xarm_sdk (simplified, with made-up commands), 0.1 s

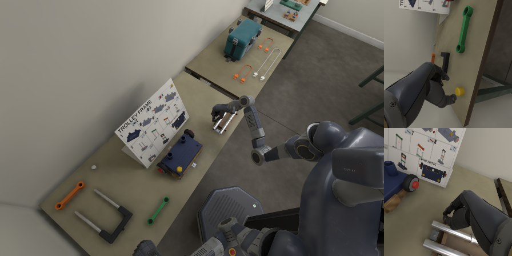R 501 -298 68, -2 36 -93, 100 -1 -3, 0, tips 14 38 123, 19 49 125, 7 44 68, -10 41 61, -22 40 55. L 391 465 64, 27 47 -84, -88 48 -1, 27, tips 15 -18 124, 15 -76 126, 6 -43 74, -10 -40 66, -22 -39 60. Base. Camera 345 329 1016, 21 -45 -87, -81 -57 10
right.set_servo_cartesian([501.5, -298.4, 68.3, -178.1, -20.9, 88.5])
right.set_gripper_position(0)
right.move_thumb(13.9, 38.0, 123.2)
right.move_index(18.8, 48.9, 124.9)
right.move_middle(6.5, 43.6, 68.3)
right.move_ring(-10.3, 41.2, 60.7)
right.move_little(-21.6, 39.8, 54.9)
left.set_servo_cartesian([390.9, 464.7, 63.9, -179.2, 32.6, -118.4])
left.set_gripper_position(240)
left.move_thumb(14.8, -17.6, 124.2)
left.move_index(15.2, -76.0, 125.6)
left.move_middle(6.0, -43.4, 74.3)
left.move_ring(-10.0, -39.8, 65.8)
left.move_little(-21.5, -38.9, 59.5)
base.move(0.0, 0.0, 0.0)

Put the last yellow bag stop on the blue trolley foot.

right.set_servo_cartesian([501.5, -298.3, 68.4, -178.1, -20.9, 88.5])
right.move_thumb(15.0, 41.6, 122.9)
right.move_index(18.3, 50.9, 124.4)
right.move_middle(6.5, 43.6, 68.4)
right.move_ring(-10.5, 41.4, 60.6)
right.move_little(-20.6, 39.8, 55.5)
left.set_servo_cartesian([389.5, 476.1, 62.5, -179.6, 35.1, -118.8])
left.set_gripper_position(242)
left.move_thumb(14.9, -16.8, 124.2)
left.move_index(15.2, -75.8, 125.6)
left.move_middle(5.8, -43.7, 73.5)
left.move_ring(-10.1, -40.6, 64.9)
left.move_little(-21.3, -38.9, 59.6)
base.move(0.0, 0.1, 0.0)
